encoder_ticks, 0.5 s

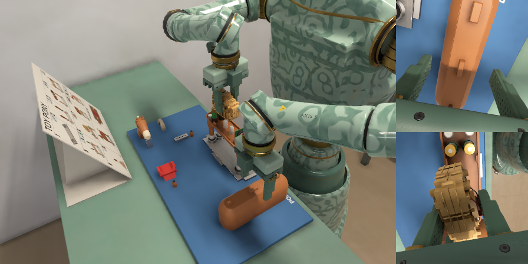R joints 94 14 -75 110 -140 133 130, 395 -9 205, 0 0 -100, -99 -11 0, 41. L joints 109 44 -111 116 116 -88 98, 441 187 105, 0 0 -100, -3 100 0, 74. Torso joints 282. Base. Camera 740 539 657, -32 -70 -64, -87 48 -8
3119,2206,1200,3296,460,3561,3522,41,3293,2550,786,3367,3372,1042,3167,74,282,0,0,2048

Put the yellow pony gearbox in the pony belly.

3100,2200,1183,3307,454,3539,3629,31,3290,2549,786,3366,3369,1044,3166,74,283,0,0,2048
